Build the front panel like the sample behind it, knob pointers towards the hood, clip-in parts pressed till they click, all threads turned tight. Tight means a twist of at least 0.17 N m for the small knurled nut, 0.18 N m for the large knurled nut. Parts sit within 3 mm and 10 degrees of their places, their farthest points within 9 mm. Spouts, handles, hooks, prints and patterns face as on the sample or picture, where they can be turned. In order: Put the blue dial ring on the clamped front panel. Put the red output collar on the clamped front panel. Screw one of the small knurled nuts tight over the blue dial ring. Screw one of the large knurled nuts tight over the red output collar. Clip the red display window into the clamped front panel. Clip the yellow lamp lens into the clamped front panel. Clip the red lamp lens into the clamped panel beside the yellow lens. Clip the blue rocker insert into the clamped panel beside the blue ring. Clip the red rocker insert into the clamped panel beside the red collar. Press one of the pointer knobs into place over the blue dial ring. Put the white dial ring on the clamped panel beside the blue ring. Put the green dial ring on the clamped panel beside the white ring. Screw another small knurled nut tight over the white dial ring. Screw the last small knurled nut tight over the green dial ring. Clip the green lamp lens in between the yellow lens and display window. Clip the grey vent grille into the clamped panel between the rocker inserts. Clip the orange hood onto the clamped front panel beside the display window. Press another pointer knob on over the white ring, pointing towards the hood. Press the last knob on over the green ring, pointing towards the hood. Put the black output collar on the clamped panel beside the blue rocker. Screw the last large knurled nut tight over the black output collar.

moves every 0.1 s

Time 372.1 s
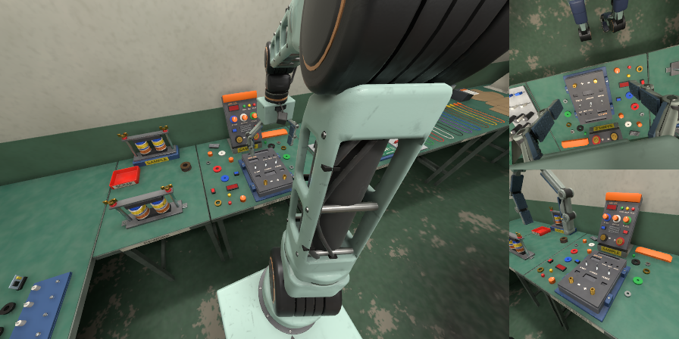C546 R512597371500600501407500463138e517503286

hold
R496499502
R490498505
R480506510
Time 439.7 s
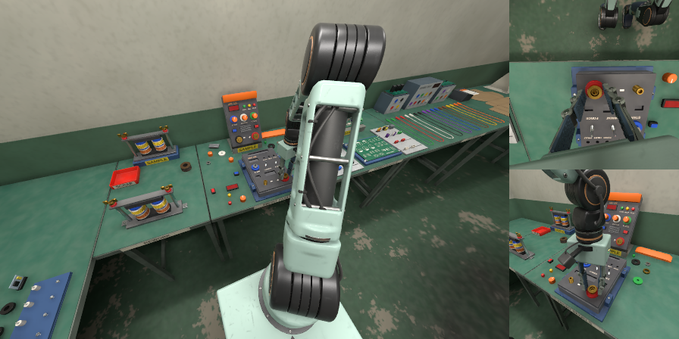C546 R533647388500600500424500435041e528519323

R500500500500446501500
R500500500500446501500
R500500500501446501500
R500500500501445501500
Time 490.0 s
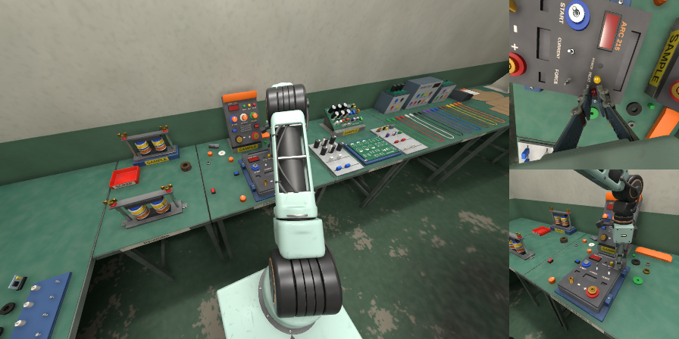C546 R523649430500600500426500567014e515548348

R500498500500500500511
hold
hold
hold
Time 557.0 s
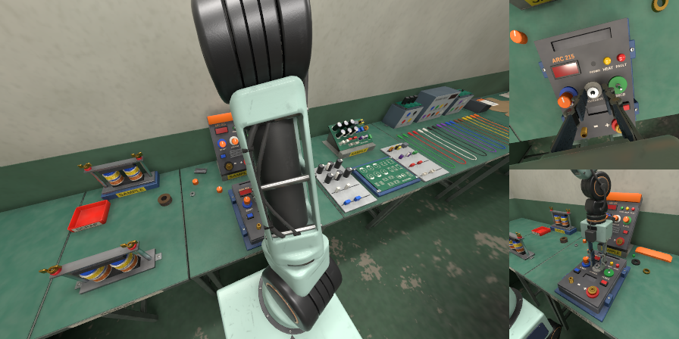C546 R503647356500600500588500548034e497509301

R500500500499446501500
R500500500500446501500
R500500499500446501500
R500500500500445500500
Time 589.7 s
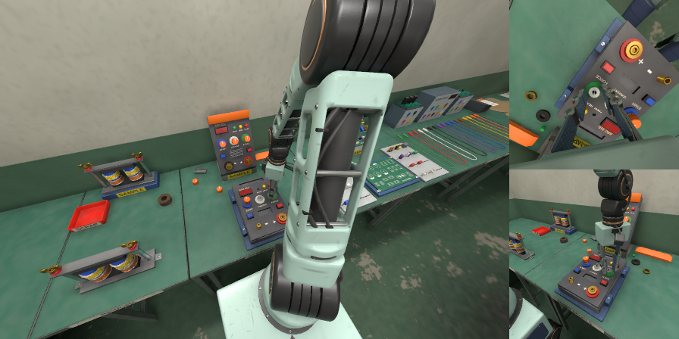C546 R516647361500600500480500402034e522509306

R500500500500446500500
R500500500500446500500
R499500500500447501500
R500500500500445501500
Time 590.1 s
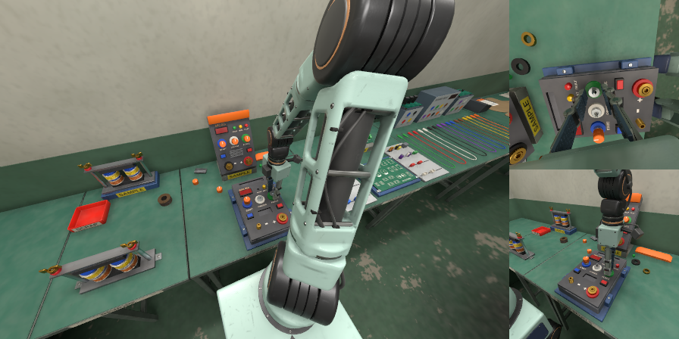C546 R516647361500600500558499419034e526509306

R500500500501445501500
R500500500501445501500
R500499500500446501500
R500500500500448501500
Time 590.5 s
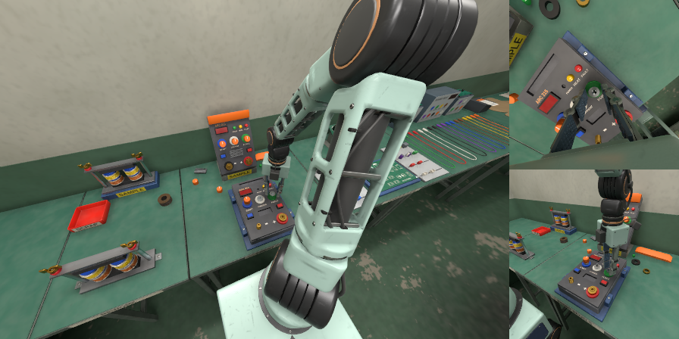C546 R516647361500600500599500488034e532510306

R500500500500453501500e523505502
R500500500500472500500
R500500501501491500500e509502500
hold
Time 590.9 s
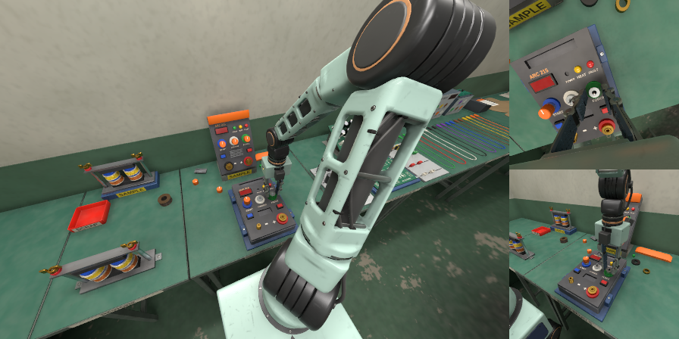C546 R516647361500600500597500523034e538512307

hold
R500500500500502500481
R500500500500508500500e503501500
R500500500500524500500
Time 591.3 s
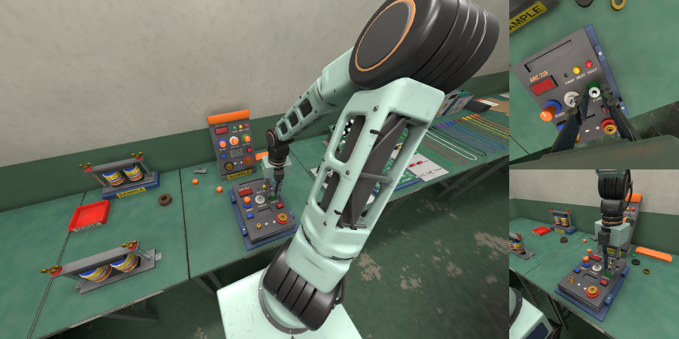C546 R516647361500600500599500513024e539512307

R500500500499541500500
R500500500499550500500
R500500500500554499500
R500500500500554499500
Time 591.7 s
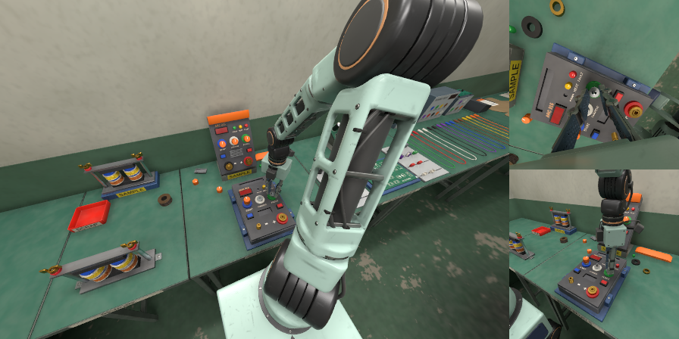C546 R516647361500600500581500441023e534511307

R500500500499554499500
R500501500499554499500
R500501500499554499500
R500501500499555499500
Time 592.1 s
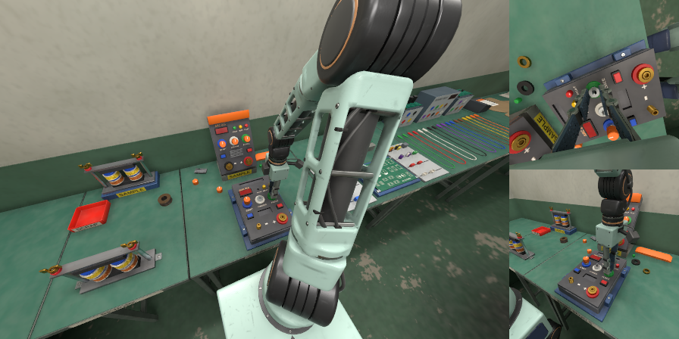C546 R516647361500600500510500401023e528510306

R500501500499554499500
R500501500499554499500
R500501500500555499500
R500501500500555499500
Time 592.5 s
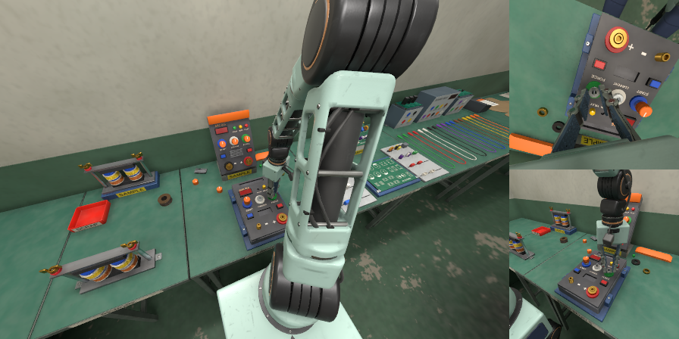C546 R516647361500600500434500425023e522509306

R500501500499554500500
R500501501500554500500
R500501501500553499500
R500501501500555499500
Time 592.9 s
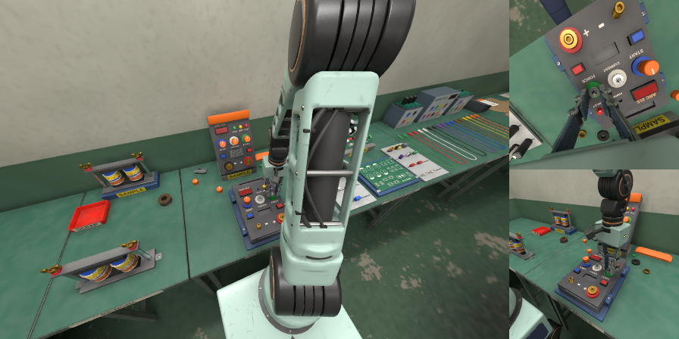C546 R516647361500600500401500487023e518509306

R501501501500555499500
R501501501500554499500
R501501501500555499500
R501501501500554498500
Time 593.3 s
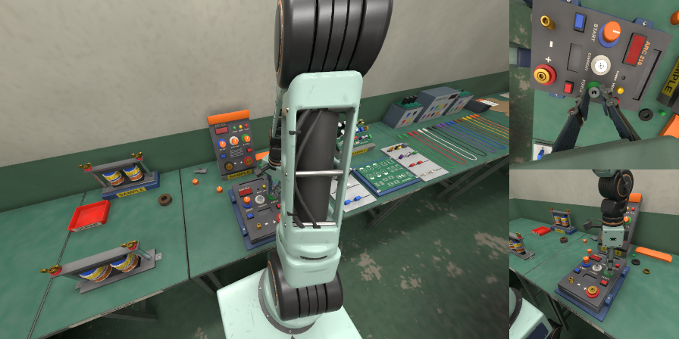C546 R516647361499600500432499573023e513509306

R501501501499555498500
R501501500499554499500
R502501500500554499500
R502501500500554498500e491501500
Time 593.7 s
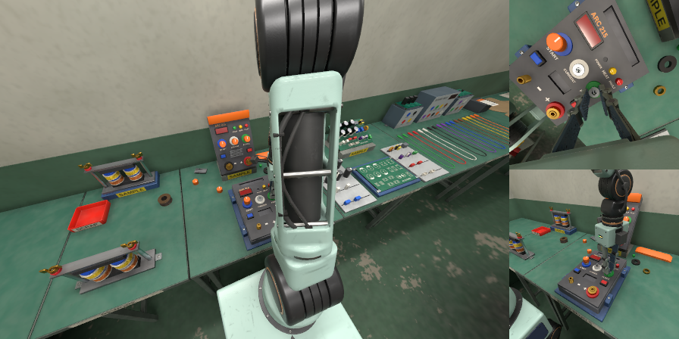C546 R516647361499600500508500600023e508509306

R502501500500555498500
R502501500500555499500
R502501500500555499500
R502501500500554499500
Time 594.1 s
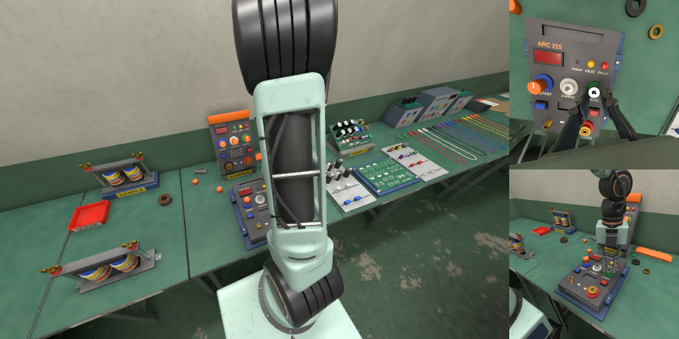C546 R516647361499600500579500561023e504510306

R502501500500554499500
R502501500500551499500
R502501500500547499500
R502501500499529499500
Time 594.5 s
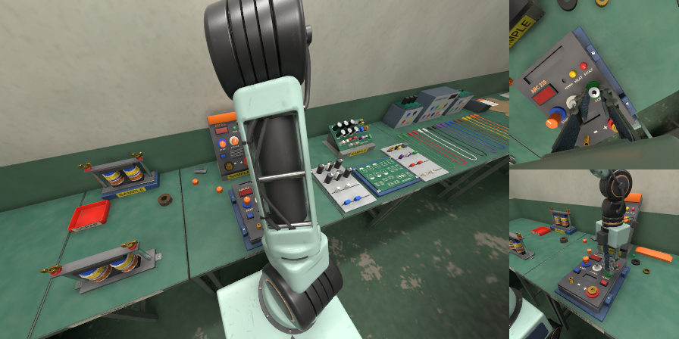C546 R516647361499600501600501494023e498511306

hold
R502501500500501499500
hold
hold
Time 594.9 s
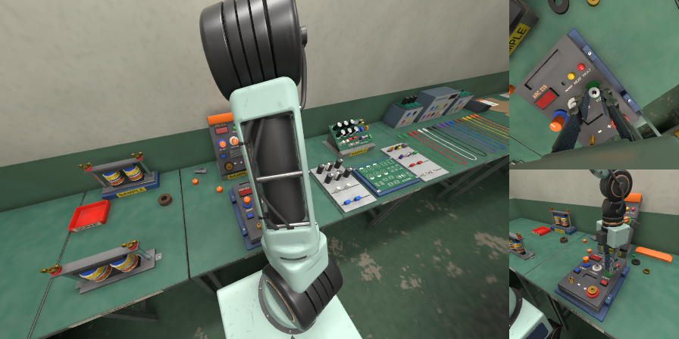C546 R516647361499600500599501490023e497512307

R502501500500497499510
R502501500500492499500
R501501500500476499500
R500500499500459500500
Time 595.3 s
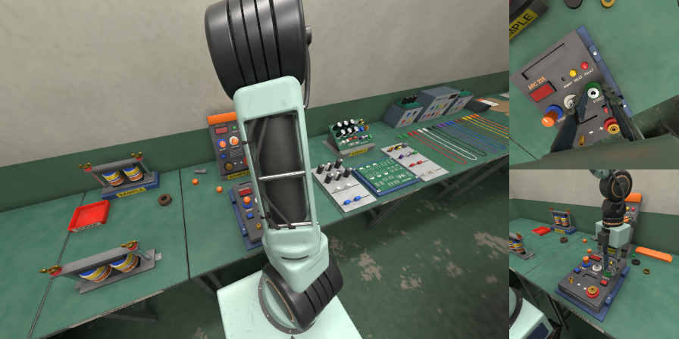C546 R516647361500600500599500515033e498511307

R500500499500450501500
R500500500499446501500
R500500500500446500500
R499500500500445500500
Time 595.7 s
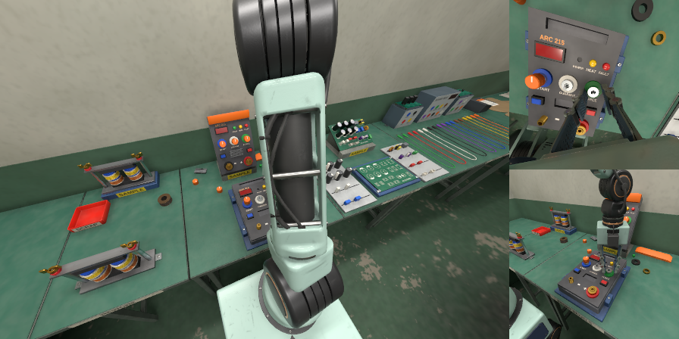C546 R516647361500600500557500582034e504510306

R500500500500445501500
R500500500500445501500
R500500500500446501500
R499500500500447501500
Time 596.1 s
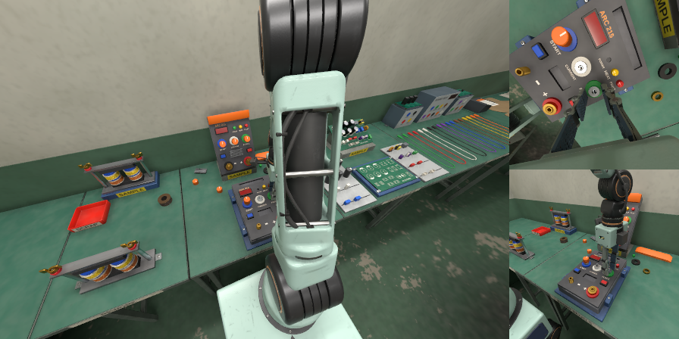C546 R516647361500600500487500599033e509509307

R500500500500446501500
R500499500500445500500
R500500500500445500500
R500500500500446501500
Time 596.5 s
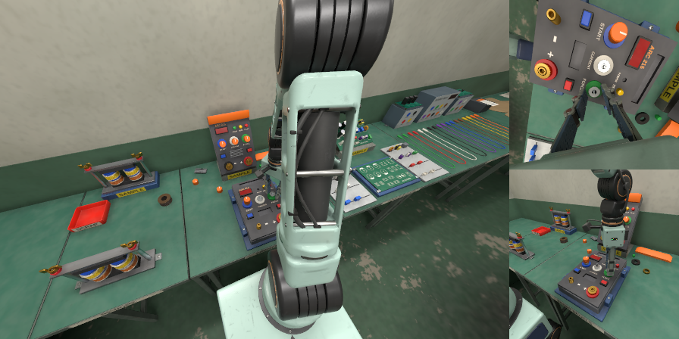C546 R516647361500600500413500549033e514509306

R500500500500445501500
R500500500500446501500
R499500500500445500500
R500500500500446500500
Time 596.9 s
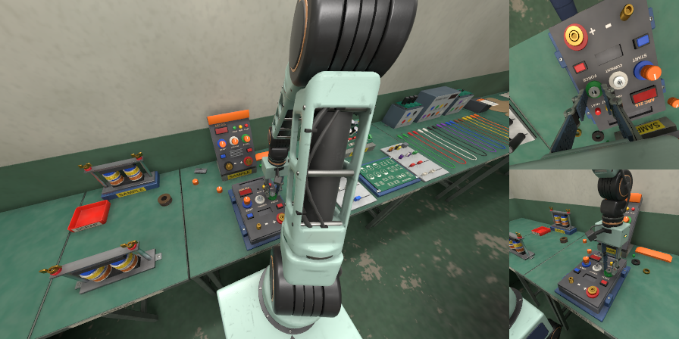C546 R516647361500600500405500467033e518509306

R500500500500446501500
R500500500500446501500
R500500500500445500500
R500500500500446500500
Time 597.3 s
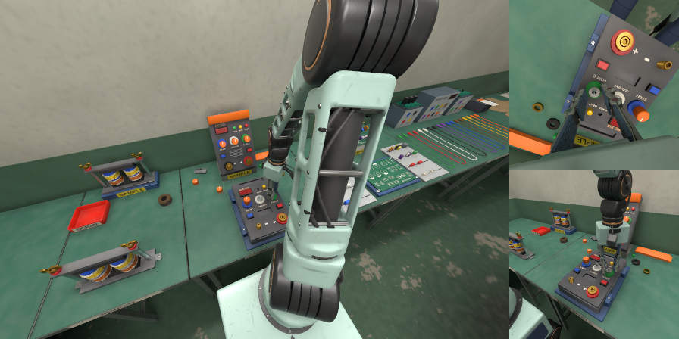C546 R516647361500600500460500408033e523509307

R500500500500446501500
R500500500500446501500
R500500500500446501500
R499500500500445501500
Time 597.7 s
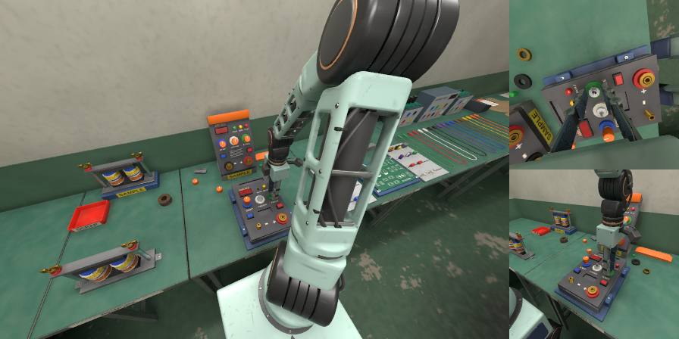C546 R516647361500600500540500409033e528510307

R500500500501445501500
R500500500501445500500e516503500
R500500500500446500500
R500500500500447501500
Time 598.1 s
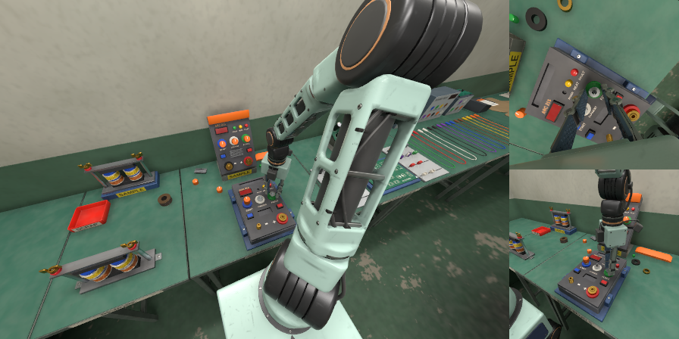C546 R516647361500600500595500469033e534511307

R500500500500448501500
R500500500501454501500
R500500500501471500500e513504500
R500500500500490500500
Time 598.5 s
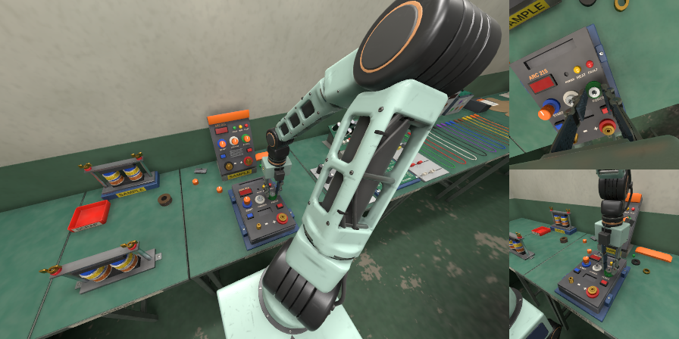C546 R516647361500600500597500523034e541513307

hold
hold
R500500500500503500482
R500500500500508500500
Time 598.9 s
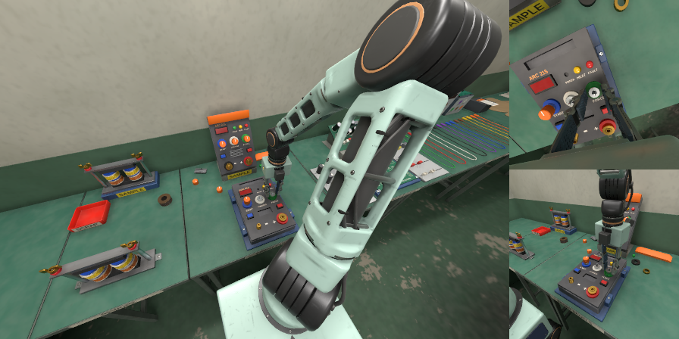C546 R516647361500600500598500520030e541513307

R500500500500523500500
R500500499500540500500
R500500499499550499500
R500500499499554499500
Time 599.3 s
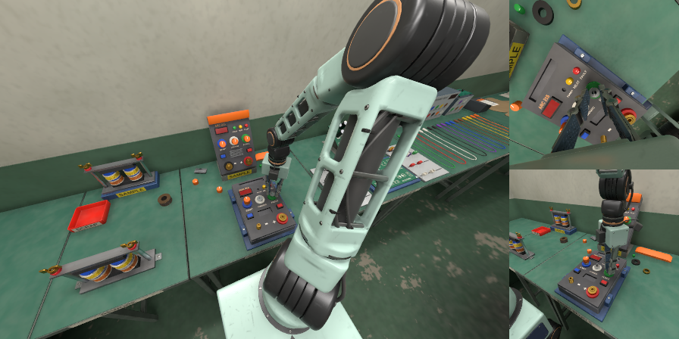C546 R516647361500600500591500459023e536511307

R499500499499555499500
R499500499500554499490
R499501499500554499500
R499501500499555499500
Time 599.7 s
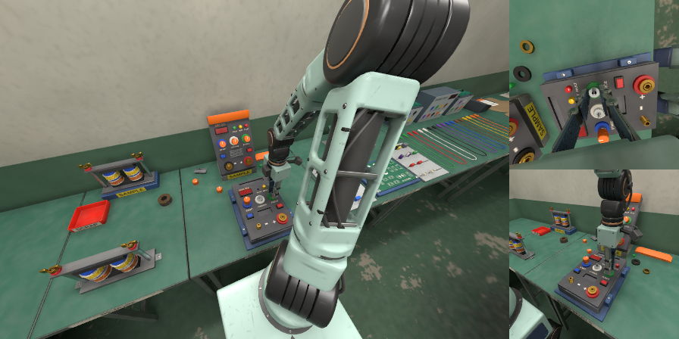C546 R516647361500600501531501405023e530510306

R499501500499555500500
R499501500499554500500
R499501500499554499500
R499501500499554499500
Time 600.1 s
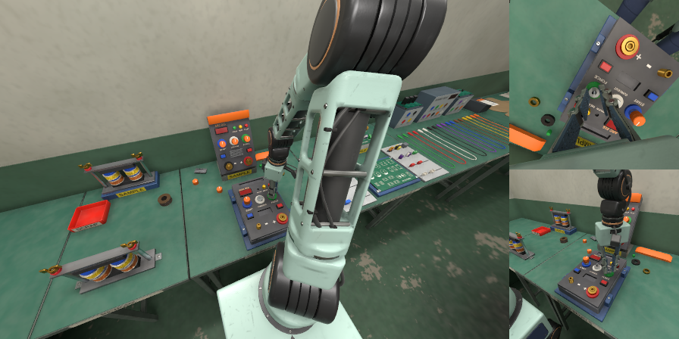C546 R516647361500600500451500413023e524509306

R499501501499555500500
R499501501500554500500
R500501501500554499500
R500501501500555499500
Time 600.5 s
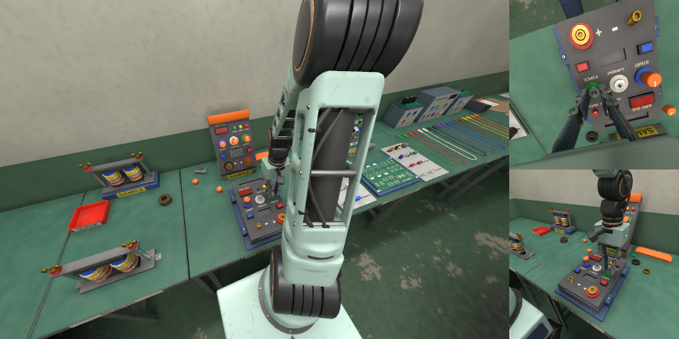C546 R516647361500600500403500478023e519509307

R500501501500555499500
R500501501500555499500
R501501501500555499500
R501501501500554499500
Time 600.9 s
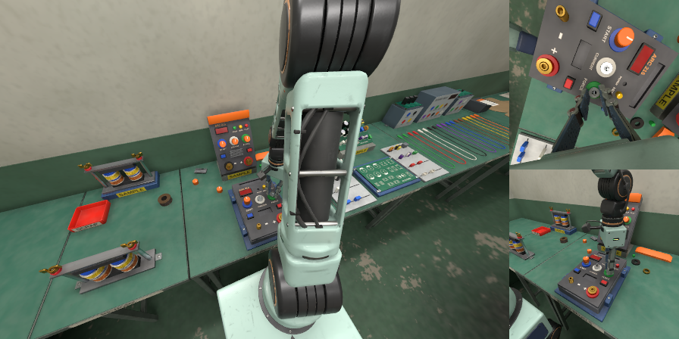C546 R516647361499600500418499558023e515509306

R501501501500554499500
R502501501499554498500
R502501501499555498500
R502501501499555498500e491501502
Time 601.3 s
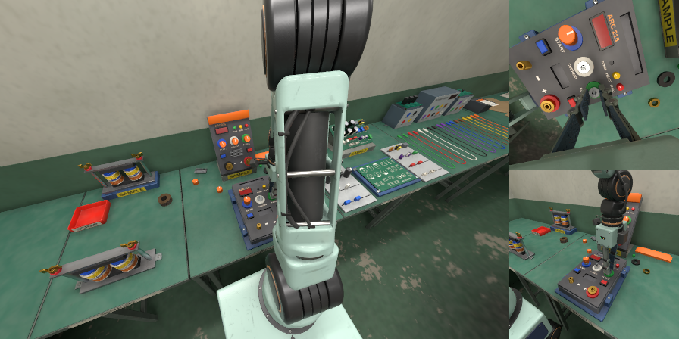C546 R516647361499600500488500599023e510509307

R502501500500554499500
R502501500500554499500
R502501500500555499500
R503501500499554499500
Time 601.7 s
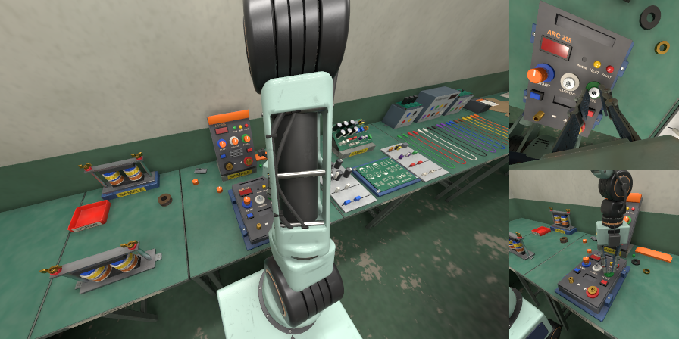C546 R516647361499600501565500576023e506510307

R503501500499555498500
R502501499499554498500
R502501499500552499500
R502501499500546499500
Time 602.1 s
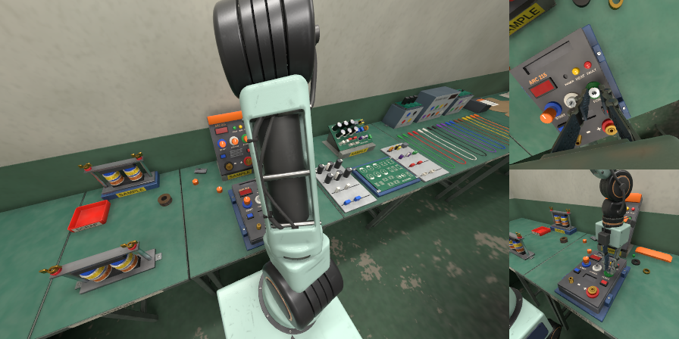C546 R516647361499600500600501506023e500511307

R502501499500528499500
hold
R502501499499501499500
hold
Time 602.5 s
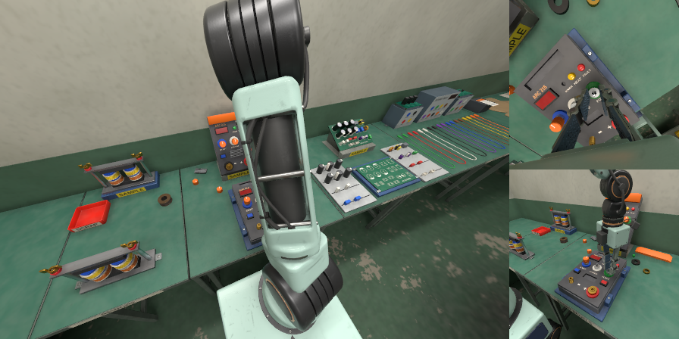C546 R516647361499600500599501489023e497512307

hold
R502501499500497499511
R501501499500492499500
R501501499499475499500
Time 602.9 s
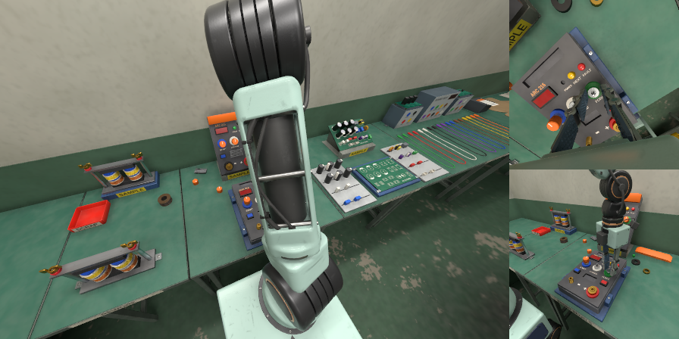C546 R516648361500600500600500500034e498512307

R500500500499458500500
R500500500500450500500
R500500500500447501500
R500500500500446501500
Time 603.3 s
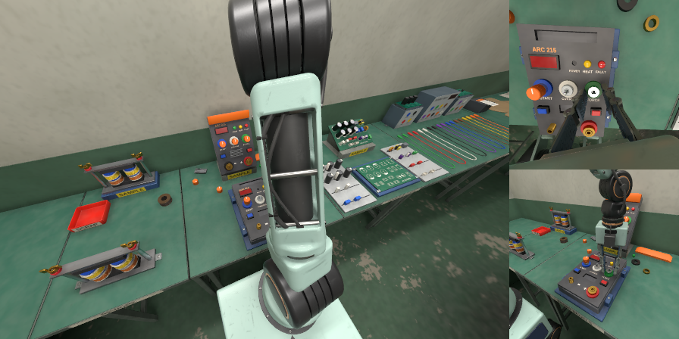C546 R516648361500600500579500561034e503511307

R500500500500446501500
R500500499500446500500
R500500500500446500500
R500500500500445501500
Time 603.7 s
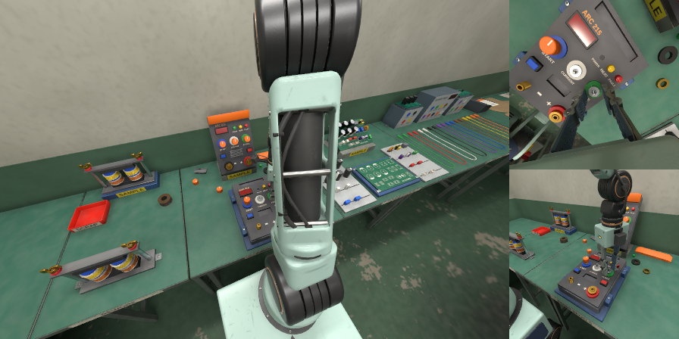C546 R516648361500600500508500600034e508510307

R500500500500446501500
R500500500500445501500
R500500500500446501500
R500500500500446501500
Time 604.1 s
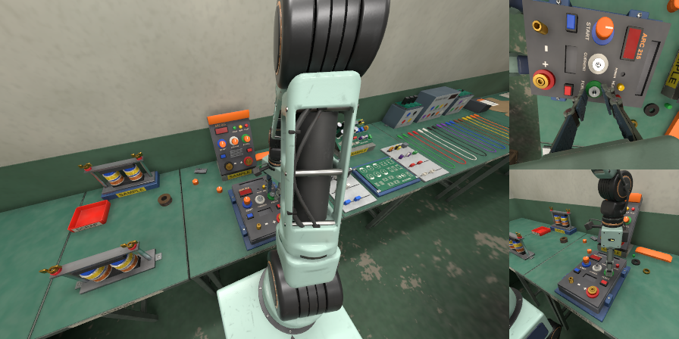C546 R516648361500600500425500566034e513509307

R500500500500446500500
R500500500500445500500
R499500500500445501500
R500500500500445501500
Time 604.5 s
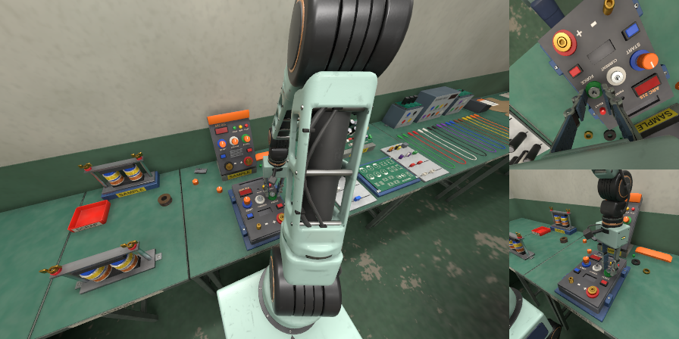C546 R516648361500600500401500488034e518509307

R500500500500446500500
R500500500500446500500
R500500500500446501500
R500500500500445501500
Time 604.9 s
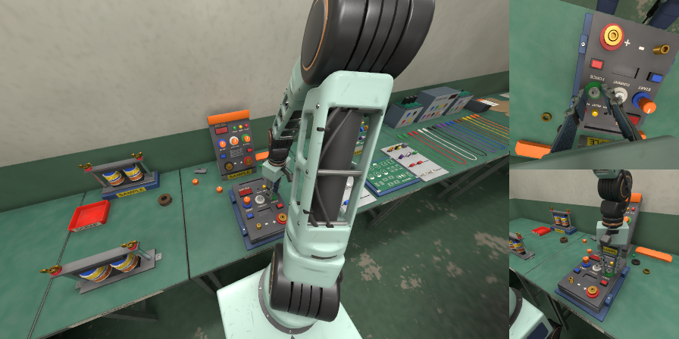C546 R516648361500600500442500419034e522509307

R500500500500445501500
R500500500500446500500
R500500500500446500500
R499500500500446501500
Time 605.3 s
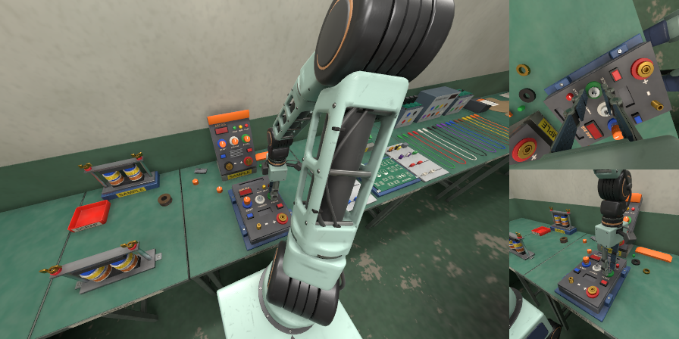C546 R516648361500600500510500401034e527510307

R500500500500445501500e517503500
R500500500500445501500
R500499500501446501500
R500499500501446501500
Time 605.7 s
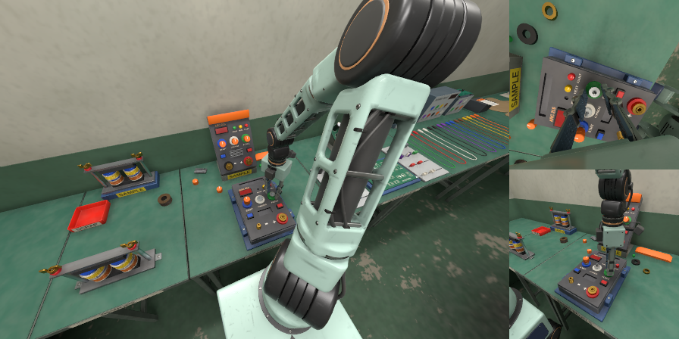C546 R516647361500600500587500450034e534511307

R500500500500446500500
R500501501500449500500
R499500500500454501500e519506501
R500500500500472501500
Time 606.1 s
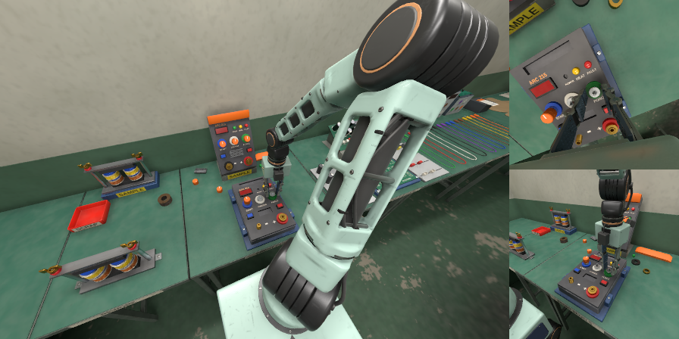C546 R516647361500600500598500519034e541513307

R501500500500490500500
hold
hold
R500500500500503500481
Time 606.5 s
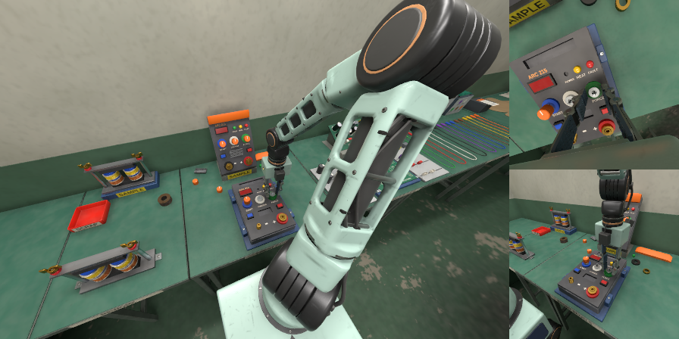C546 R516647361500600500597500522034e542513308

R499500500500508500500
R500500500500524500500
R500500500500540500500
R500500500500550500500
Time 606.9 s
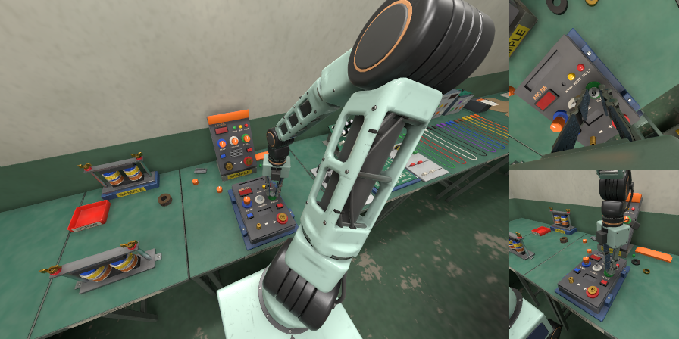C546 R516647361500600500598500479024e539512307

R500500499500553499500
R499501499499555499500
R499501500499555499500
R499501500499555499500
